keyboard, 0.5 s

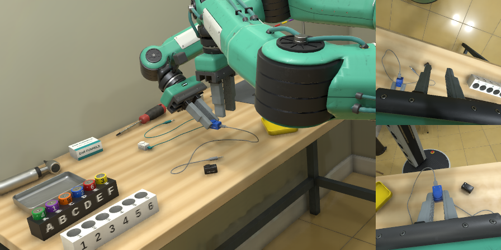R -7 440 1116, 58 64 -49, -65 0 -76, 17. L 28 352 958, -1 100 0, -60 -1 -80, 28. Camera 531, -5 37 93, 99 14 0

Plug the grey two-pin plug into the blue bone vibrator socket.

R> d73 f6 w55 e2 x17
